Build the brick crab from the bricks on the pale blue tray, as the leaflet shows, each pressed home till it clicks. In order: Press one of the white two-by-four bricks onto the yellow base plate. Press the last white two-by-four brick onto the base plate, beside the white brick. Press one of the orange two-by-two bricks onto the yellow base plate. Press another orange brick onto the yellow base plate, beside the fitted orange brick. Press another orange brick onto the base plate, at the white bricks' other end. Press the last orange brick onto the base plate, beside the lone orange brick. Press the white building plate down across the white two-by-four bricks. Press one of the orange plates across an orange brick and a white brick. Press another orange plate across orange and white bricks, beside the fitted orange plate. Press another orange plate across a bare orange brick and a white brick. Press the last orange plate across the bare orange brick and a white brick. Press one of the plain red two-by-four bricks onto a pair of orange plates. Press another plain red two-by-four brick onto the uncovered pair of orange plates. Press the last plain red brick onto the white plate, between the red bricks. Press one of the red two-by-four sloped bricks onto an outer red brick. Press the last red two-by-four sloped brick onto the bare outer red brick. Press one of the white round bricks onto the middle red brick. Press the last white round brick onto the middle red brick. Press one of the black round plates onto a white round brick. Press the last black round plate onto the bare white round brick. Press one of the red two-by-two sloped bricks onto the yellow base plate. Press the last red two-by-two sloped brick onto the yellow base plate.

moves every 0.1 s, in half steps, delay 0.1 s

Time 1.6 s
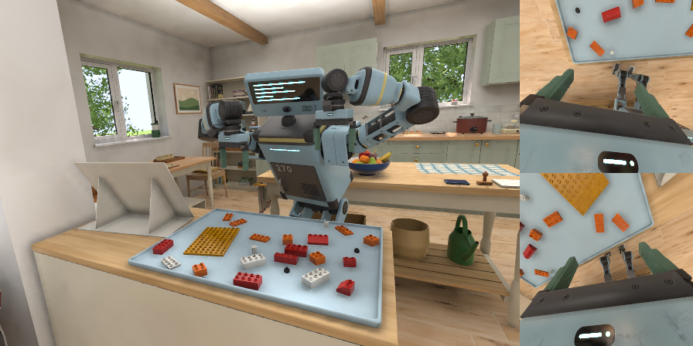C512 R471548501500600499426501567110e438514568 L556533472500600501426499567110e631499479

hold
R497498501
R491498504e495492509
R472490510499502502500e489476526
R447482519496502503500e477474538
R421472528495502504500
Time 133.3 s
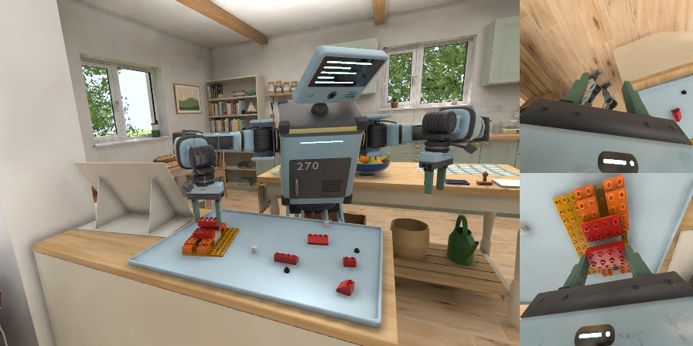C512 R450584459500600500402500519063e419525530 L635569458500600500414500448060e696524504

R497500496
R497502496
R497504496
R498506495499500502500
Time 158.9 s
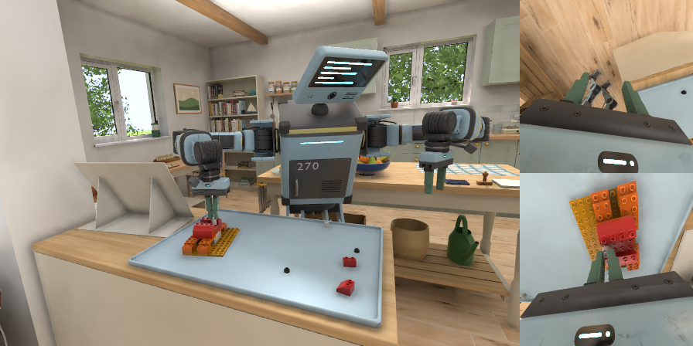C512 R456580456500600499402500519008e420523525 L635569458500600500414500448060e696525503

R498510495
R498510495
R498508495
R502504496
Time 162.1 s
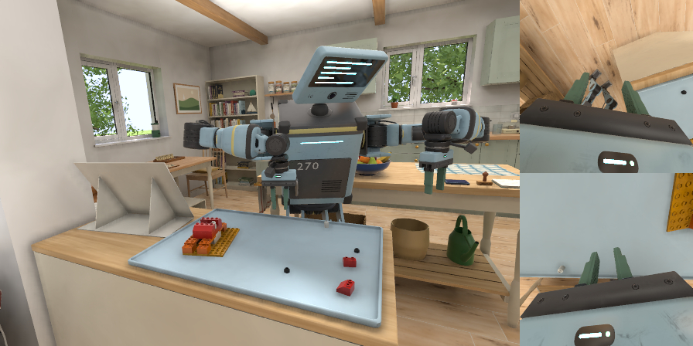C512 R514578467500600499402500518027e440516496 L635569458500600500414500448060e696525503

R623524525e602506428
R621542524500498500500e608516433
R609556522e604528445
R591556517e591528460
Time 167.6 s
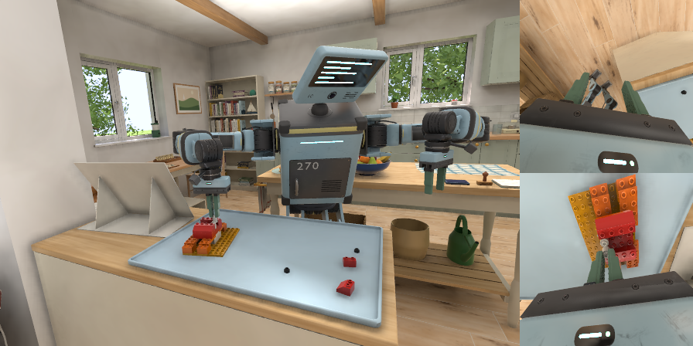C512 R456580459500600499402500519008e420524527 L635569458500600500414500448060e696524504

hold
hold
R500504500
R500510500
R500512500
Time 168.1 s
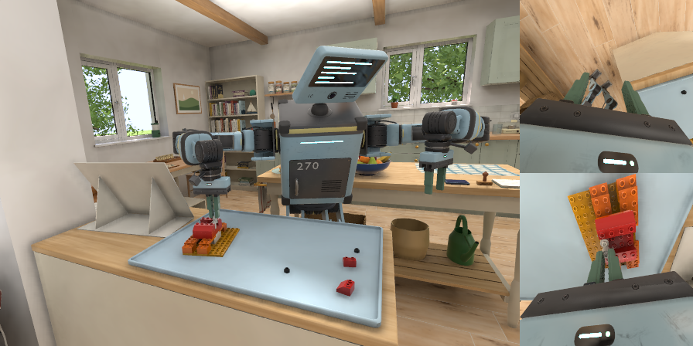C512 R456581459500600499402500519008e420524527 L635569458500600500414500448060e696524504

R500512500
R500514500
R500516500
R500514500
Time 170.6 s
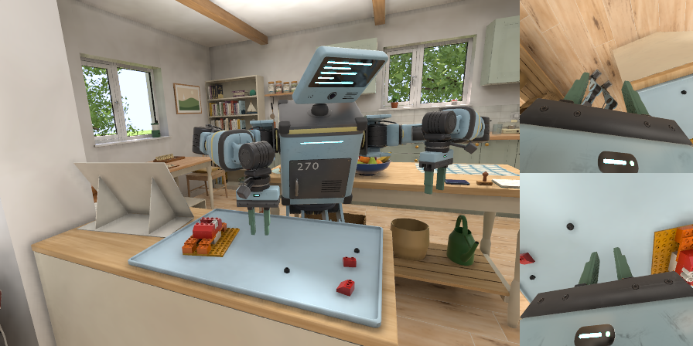C512 R496582421500600500402501518027e450520487 L635569458500600500414500448060e696524503

R571558431
R544546456
R521526477
R505512491
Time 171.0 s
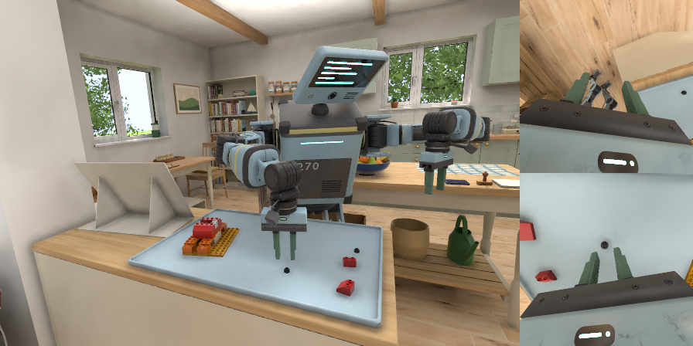C512 R510592408500600500401500517027e471527475 L635569458500600500414500448060e696524503

hold
hold
hold
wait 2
R498500499
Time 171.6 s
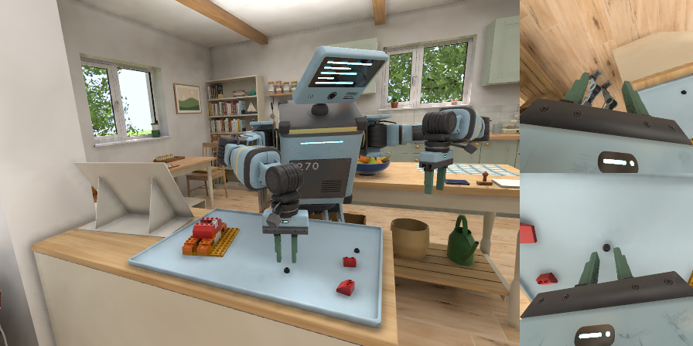C512 R510593408500600500401501517027e472528475 L635569458500600500414500448060e696524503

hold
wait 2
R499512502498500499486
R499524502
R499528502
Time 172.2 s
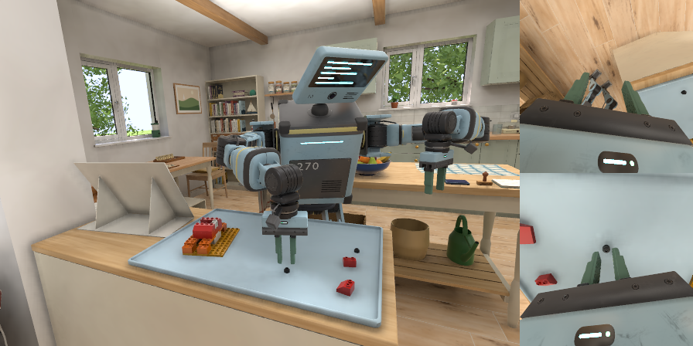C512 R510595408501600499401501517015e472529475 L635569458500600500414500448060e696524503

R502524501
R502516501
R500508500
R500502500
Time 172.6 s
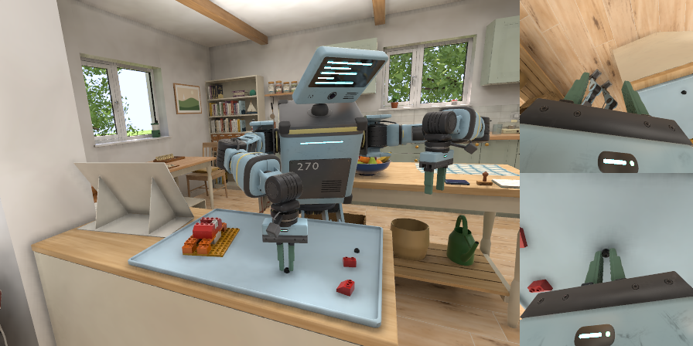C512 R510599408501600499401501517013e472531475 L635569458500600500414500448060e696524503

R500502500500500500487
hold
hold
hold
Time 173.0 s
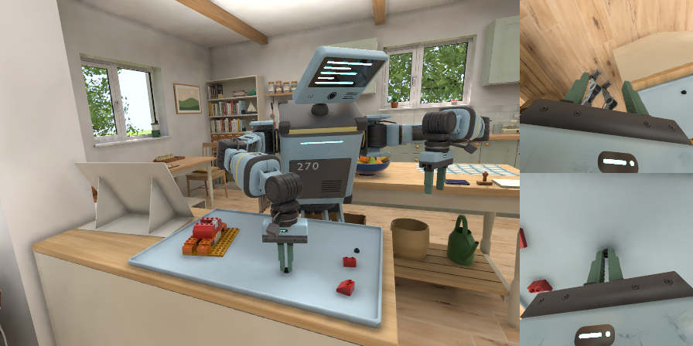C512 R510599408501600499401501517008e472532475 L635569458500600500414500448060e696524503

R500500500
R499490502
R494476506
R482454517
R464436533
R438426553
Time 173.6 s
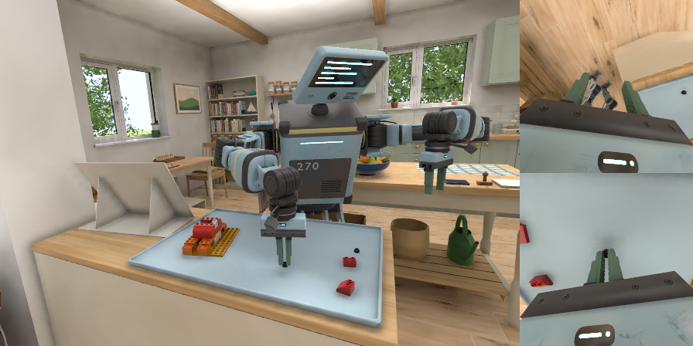C512 R508594410501600499401501517008e468529476 L635569458500600500414500448060e696524503

R418428572502502501500
R408440582e399462571
R406458586e402472581
R405478585
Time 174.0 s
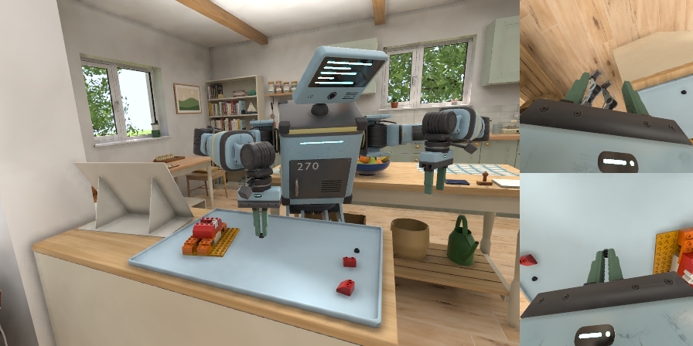C512 R492579424500600498402500518008e448520488 L635569458500600500414500449060e696524504

R405496585
R405502585503502499500
R406502582
R417506574
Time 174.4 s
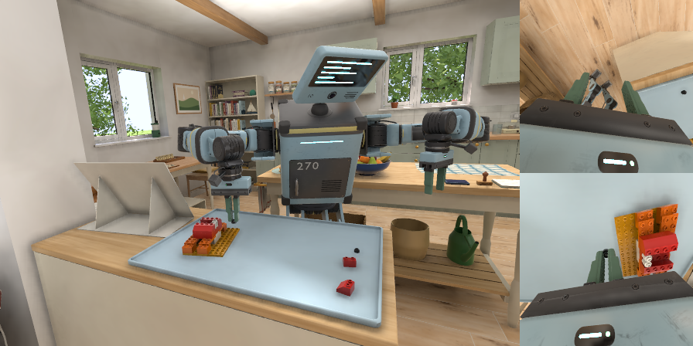C512 R471576442500600498402501519008e429520508 L635569458500600500414500448060e696524504

R434510560
R457510538
R479506518
R492504507
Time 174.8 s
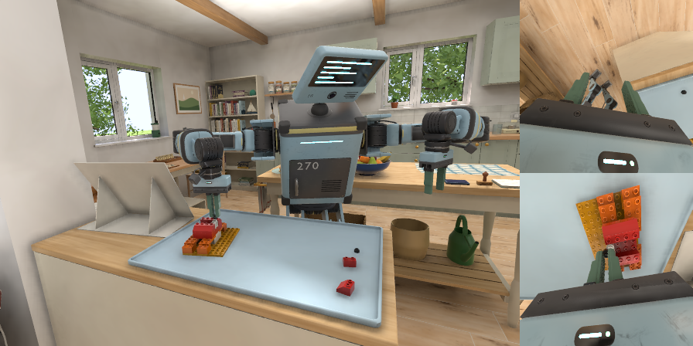C512 R457578455500600499402501519008e421523524 L635569459500600500414500448060e696524504

hold
hold
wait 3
R503500499
hold
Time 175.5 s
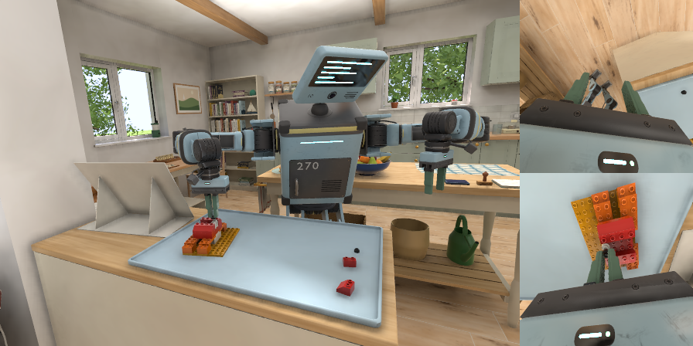C512 R455578456500600499402500519008e420523525 L635569458500600500414500448060e696524504

hold
hold
R498504499
R497506496
R497510494
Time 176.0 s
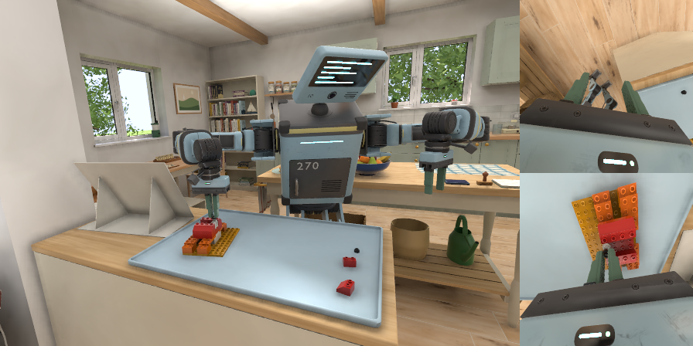C512 R456579456500600499402500519008e420523525 L635569458500600500414500448060e696524504

R497512494
hold
hold
hold
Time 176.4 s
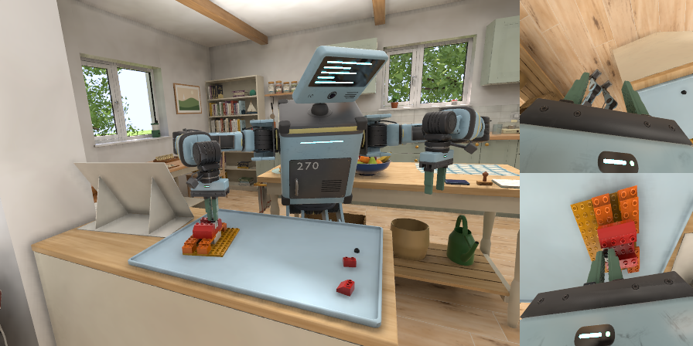C512 R455581455500600499402500519008e421524524 L635569458500600500414500448060e696524504

R501502503
R501506503
R500510500
R500512500
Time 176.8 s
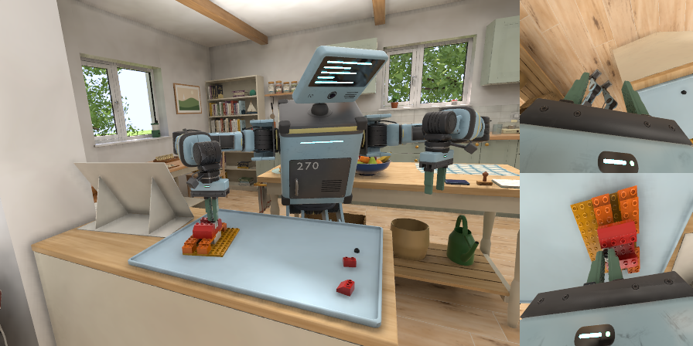C512 R455581455500600498402500519008e421524525 L635569458500600500414500448060e696524504

R500512500
R500512500
hold
hold
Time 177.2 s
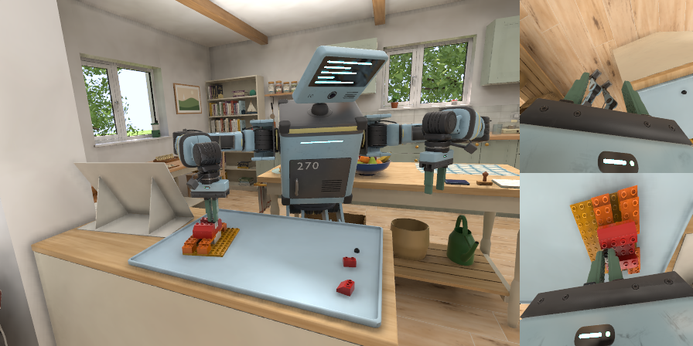C512 R455582455500600499402500519008e421524524 L635569459500600500414500449060e696524504

R500506500
R500500500e499492502
R500498500
R500498500500500500515
R500498500500500500505
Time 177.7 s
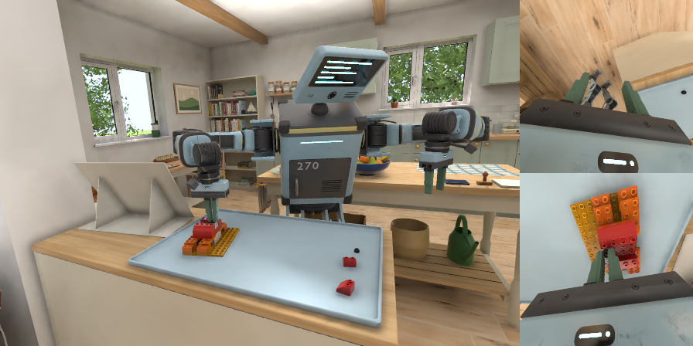C512 R455581455500600499402500519008e421523524 L635569458500600500414500448060e696524504

hold
hold
R500498500
R502492501
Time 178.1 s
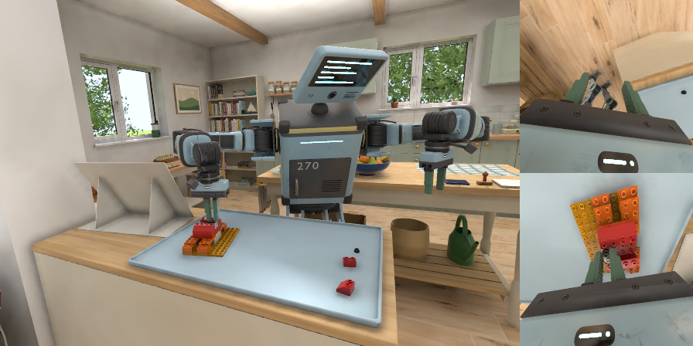C512 R455581455500600499402500519013e421523524 L635569458500600500414500448060e696524504

R504484500
R516480495
R536480492500500500514
R568488484
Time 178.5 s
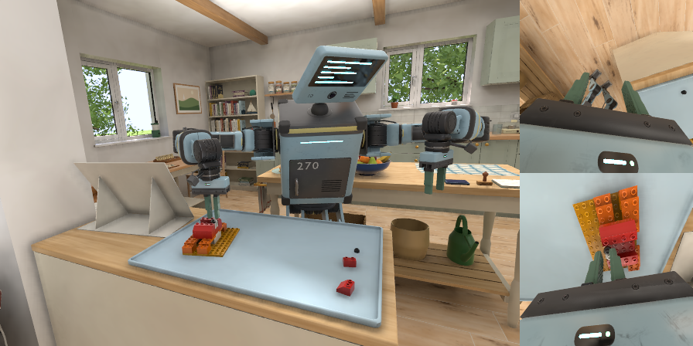C512 R457578454500600499402501519013e421522524 L635569459500600500414500448060e696524504

R595496476
R613502472e544484422
R620500471e557480415
R623498470500498500500e563486416
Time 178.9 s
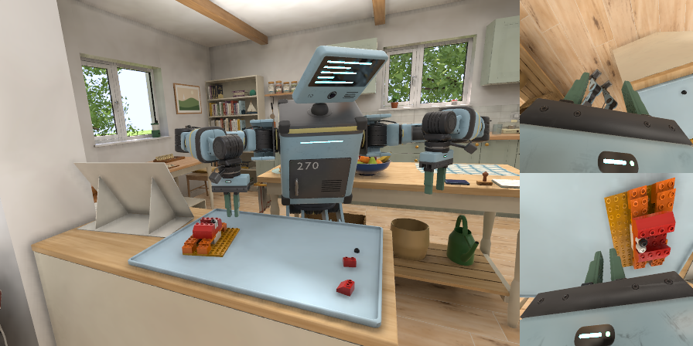C512 R476577450500600499402500519013e428520511 L635569458500600500414500448060e696524504

R623500470e571490418
R621502469e578490422
R621500469
R623500470
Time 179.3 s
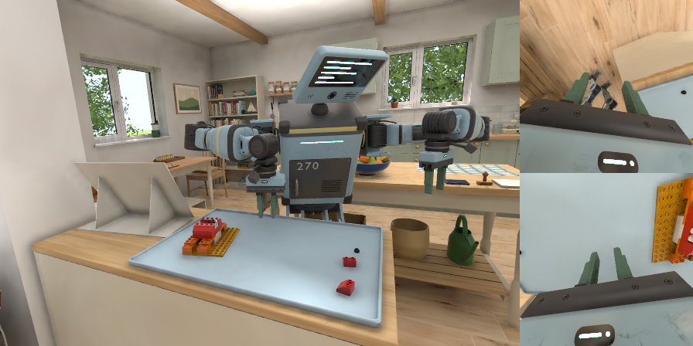C512 R503577443500600499402500518027e443517493 L635569458500600500414500448060e696524503

R623500469
R623506469500498500500
R623514470e610506452
R621532469e615514459
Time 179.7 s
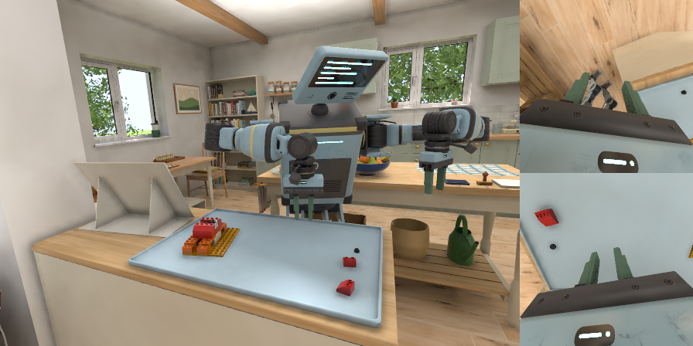C512 R533578436500600500402500517027e471518476 L635569458500600500414500448060e696524503

R618550470e617528467
R605560474498498499500
R587556476
R554544484
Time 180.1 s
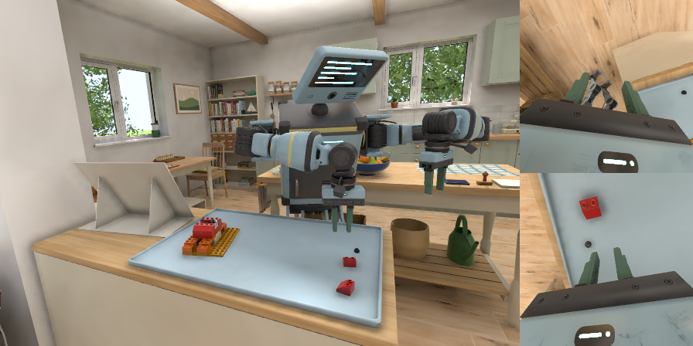C512 R555587431500600501401500517027e490523471 L635569458500600500414500448060e696524503

R527526492
R507512495
hold
R498500499
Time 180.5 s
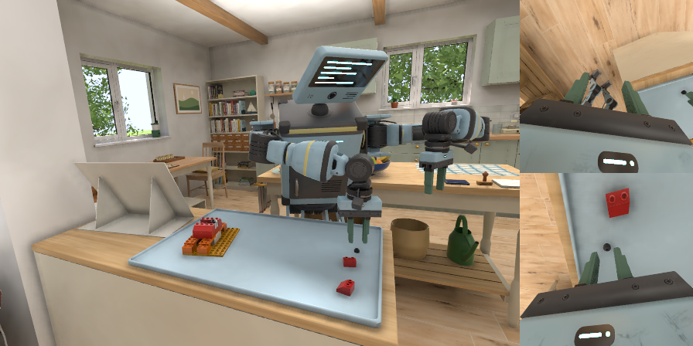C512 R564593429500600500401500517027e499527471 L635569458500600500414500449060e696524503

hold
R498502499500500500485
R497512501
R499524502
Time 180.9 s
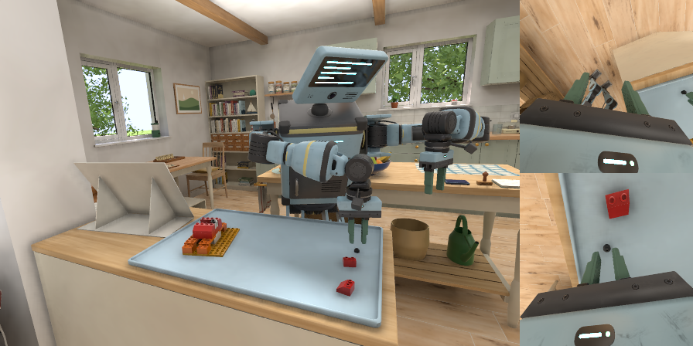C512 R563594429501600500401501517015e499527471 L635569458500600500414500448060e696524504

R499528502
R499524502
R500516500
R500508500
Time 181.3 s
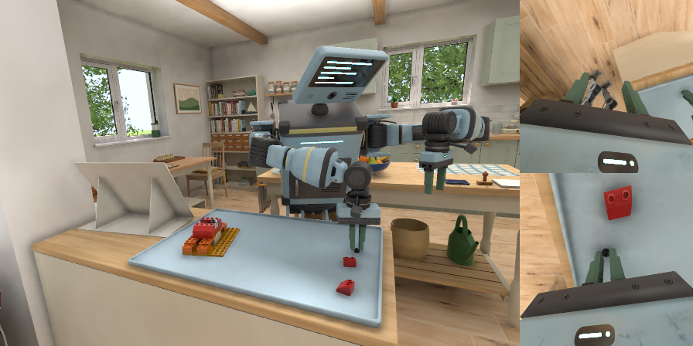C512 R563599429501600500401501517012e499530471 L635569458500600500414500448060e696524503

hold
R500502500500500500488
hold
hold
